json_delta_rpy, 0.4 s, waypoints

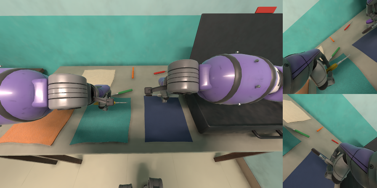R 455 -100 134, 0 -10 -99, 100 1 0, 4, tips 19 33 106, 19 59 107, 6 45 64, -10 42 58. L 419 149 124, 0 3 -100, -100 -1 0, 4, tips 18 -33 107, 19 -59 108, 6 -45 64, -10 -43 57. Base. Head 0 49. Camera 176 0 472, 66 0 -75, 0 -100 0

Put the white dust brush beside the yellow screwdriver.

{"right": {"position": {"x": -0.1, "y": 0.1, "z": 0.1}, "grip": 0.00, "thumb": {"thumb_x": 0.1, "thumb_y": 2.2, "thumb_z": -1.2}, "index": {"index_x": -0.2, "index_y": -3.3, "index_z": -1.2}, "middle": {"middle_x": 0.0, "middle_y": 0.0, "middle_z": -0.1}, "ring": {"ring_x": 0.1, "ring_y": -0.8, "ring_z": 0.7}}, "left": {"position": {"x": -0.1, "y": 0.1, "z": 0.1}, "grip": 0.00, "thumb": {"thumb_x": 0.2, "thumb_y": -2.7, "thumb_z": -1.4}, "index": {"index_x": 0.5, "index_y": 3.6, "index_z": -1.5}, "middle": {"middle_x": 0.0, "middle_y": -0.1, "middle_z": 0.0}, "ring": {"ring_x": 0.0, "ring_y": -0.1, "ring_z": 0.0}}, "base": {"forward": -21.6, "left": -47.2, "turn_left": 0.0}}
